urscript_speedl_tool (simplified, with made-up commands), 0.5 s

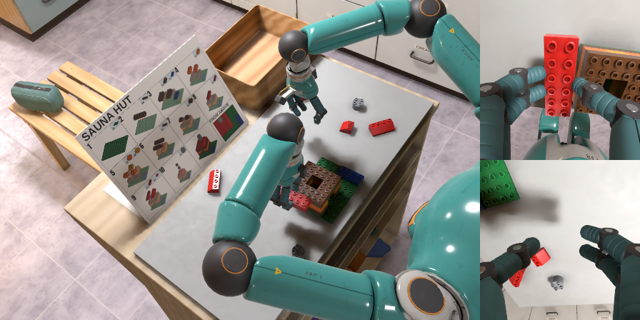R 57 980 864, 12 99 -1, -65 9 75, 43, tips 0 -31 145, 12 30 147, -12 29 146. L -5 979 618, 0 100 0, 54 0 84, 26, tips 0 21 145, 12 -22 146, -12 -22 146. Base. Camera 1951, -10 80 59, 99 13 0

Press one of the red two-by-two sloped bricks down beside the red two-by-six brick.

right: speedl(in_tool([-0.113, 0.144, 0.016, -0.04, -0.05, -1.49]), a=5)
right: rq_move(168)
right: set_thumb([0.000, 0.000, 0.000])
right: set_index([0.000, 0.000, 0.000])
right: set_middle([0.000, 0.000, 0.000])
left: speedl(in_tool([-0.039, 0.131, -0.014, -0.01, 0.00, 0.14]), a=5)
left: rq_move(233)
left: set_thumb([0.000, 0.000, 0.000])
left: set_index([0.000, 0.000, 0.000])
left: set_middle([0.000, 0.000, 0.000])
set_base([0.000, 0.000, 0.000])
